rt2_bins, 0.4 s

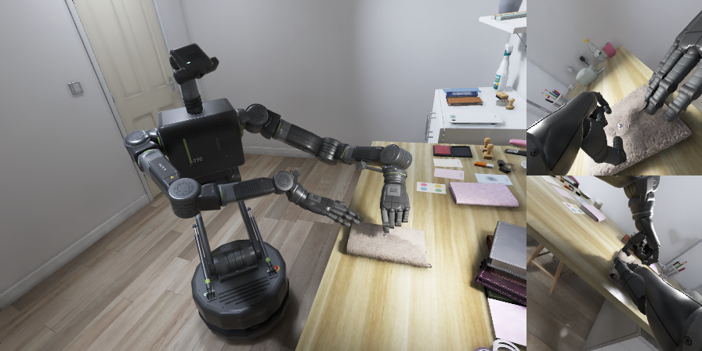R 441 325 21, 14 18 -97, 59 78 23, 28, tips 56 104 74, 26 140 101, 4 153 102, -18 145 98, -39 121 88. L 574 441 53, 16 -14 -98, -74 64 -21, 29, tips 16 -16 107, 16 -78 107, 6 -44 74, -10 -40 66, -21 -39 60. Camera 1098 -30 634, -86 20 -47, 31 94 -15

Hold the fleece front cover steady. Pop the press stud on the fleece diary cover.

0 133 135 105 128 128 130 181 128 128 128 128 128 128 128 128 128 128 128 128 128 126 130 128 122 113 128 128 128 177 128 128 128 128 128 128 128 128 128 128 128 128 128 128 128
